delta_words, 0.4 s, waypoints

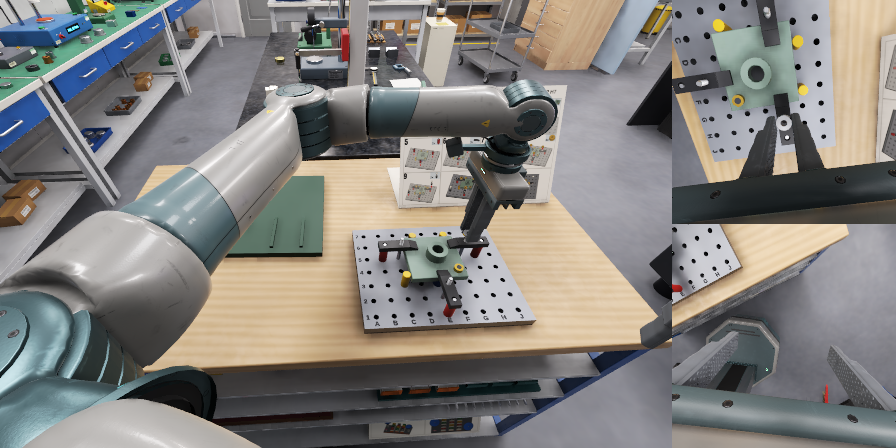R 427 345 126, 0 100 0, 86 0 -51, 128. L 278 464 442, 0 100 0, -5 0 100, 22. Base. Head 31 45. Camera 569, 0 71 71, 100 0 0

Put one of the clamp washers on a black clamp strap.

R right 0 tipaway 0 L down 13 close 22 B500500500
